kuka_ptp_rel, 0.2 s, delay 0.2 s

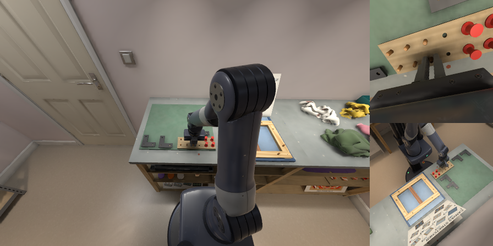R joints -18 33 107 0 40 17, 408 114 35, 0 0 -100, 1 -100 0, 13. Torso joints 519. Base. Camera 19 156 682, 65 1 -76, 2 -100 0

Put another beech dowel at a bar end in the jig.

PTP_REL {A1 -0.07, A2 -0.94, A3 -0.29, A4 0.00, A5 1.23, A6 0.07}
GRIP(0.0)
